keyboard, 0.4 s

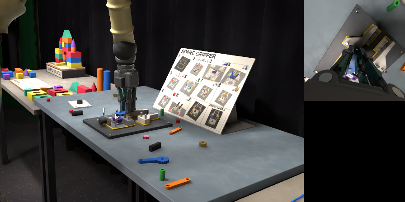R -86 351 1264, 5 100 7, 82 0 -57, 15. Base. Camera 408, 1 25 97, 100 -2 0

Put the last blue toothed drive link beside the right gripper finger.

> r15 s1 z10
